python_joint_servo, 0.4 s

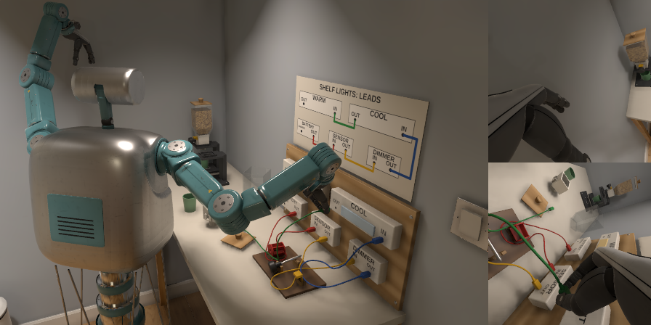R joints 118 140 -71 86 103 -98 -96, 68 -698 202, 16 -43 -89, 80 58 -14, 2, tips 16 35 124, 16 59 126, 7 45 63. L joints 146 33 -70 46 78 -115 12, 480 342 585, 0 0 -100, -100 0 0, 96, tips 15 12 123, 21 -106 124, 4 -106 125. Torso joints 291. Base. Camera -942 -668 706, 92 20 -34, 21 -98 0
right.servo_j([2.055, 2.436, -1.239, 1.508, 1.802, -1.716, -1.676])
right.gripper.move(0.002)
right.move_thumb(0.016, 0.035, 0.124)
right.move_index(0.016, 0.059, 0.126)
right.move_middle(0.007, 0.045, 0.063)
left.servo_j([2.552, 0.576, -1.221, 0.799, 1.366, -2.012, 0.209])
left.gripper.move(0.096)
left.move_thumb(0.015, 0.012, 0.123)
left.move_index(0.021, -0.106, 0.124)
left.move_middle(0.004, -0.106, 0.125)
torso.move(0.291)
base.move(0.000, 0.000, 0.000)

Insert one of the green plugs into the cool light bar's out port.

right.servo_j([2.063, 2.415, -1.248, 1.484, 1.784, -1.684, -1.682])
right.gripper.move(0.000)
right.move_thumb(0.017, 0.042, 0.122)
right.move_index(0.017, 0.052, 0.123)
right.move_middle(0.007, 0.044, 0.063)
